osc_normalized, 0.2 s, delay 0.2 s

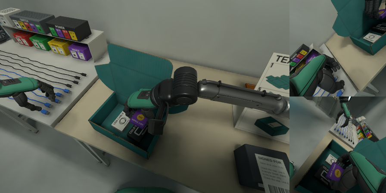R 369 20 893, 1 2 -100, 46 89 2, 51, tips 15 12 125, 21 77 125, 4 77 125, -12 76 122, -27 74 109. L 426 364 903, 7 -4 -100, -82 57 -8, 35, tips 15 -22 124, 21 -72 125, 4 -72 125, -13 -73 121, -28 -74 109. Base. Head 0 42. Camera 143 0 1278, 64 0 -77, 0 -100 0

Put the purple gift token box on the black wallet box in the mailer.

[0.001, -0.005, -0.209, 0.000, 0.000, 0.000, 0.25, 0.000, 0.000, 0.000, 0.000, 0.000, 0.000, 0.000, 0.000, 0.000, 0.000, 0.000, 0.000, 0.000, 0.000, 0.000, 0.000, 0.000, 0.000, 0.000, 0.000, 0.000, 0.27, 0.000, 0.000, 0.000, 0.000, 0.000, 0.000, 0.000, 0.000, 0.000, 0.000, 0.000, 0.000, 0.000, 0.000, 0.000, 0.000, 0.000, 0.000, 0.000, 0.000]
